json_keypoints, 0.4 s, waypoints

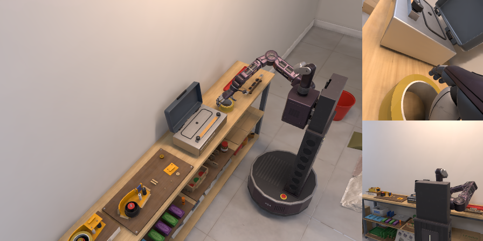R 509 87 823, -1 0 -100, 53 85 0, 81, tips 13 -28 92, 17 107 93, 3 108 93, -11 108 91, -25 103 72. Base. Camera -235 1622 2390, 42 -56 -72, -82 -58 -3
{"arm": {"points": [509.4, 87.2, 942.7, 481.9, 44.8, 822.8, 535.4, 129.9, 822.5], "thumb": [13.0, -28.4, 91.9], "index": [17.4, 107.2, 92.6], "middle": [3.5, 107.6, 93.1], "ring": [-10.5, 108.2, 90.6], "little": [-25.1, 103.2, 72.3]}, "base": [0.0, 0.0, 0.000]}

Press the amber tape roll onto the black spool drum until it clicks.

{"arm": {"points": [510.3, 87.1, 936.6, 482.9, 44.6, 816.7, 536.5, 129.8, 816.5], "thumb": [12.9, -28.5, 91.7], "index": [17.5, 107.2, 92.7], "ring": [-10.6, 108.2, 90.7], "little": [-24.8, 103.7, 72.5]}, "base": [0.0, -0.1, 0.000]}
